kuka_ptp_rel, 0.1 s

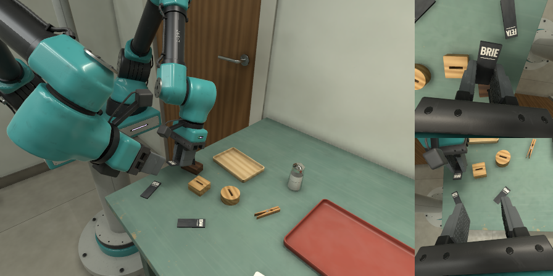R joints -7 40 81 28 63 -102, 664 -114 1018, -7 70 -71, 100 10 1, 50. L joints -19 42 108 0 29 108, 575 38 890, 1 -34 -94, -100 3 -2, 24. Camera 1034 -293 1313, -62 58 -53, 68 73 0

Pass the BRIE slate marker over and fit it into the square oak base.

R: PTP_REL {A1 -1.24, A2 0.78, A3 0.10, A4 0.40, A5 -1.26, A6 0.56}
L: PTP_REL {A1 1.61, A2 0.08, A3 -2.66, A4 6.29, A5 1.86, A6 -5.74}
L: GRIP(14.1)
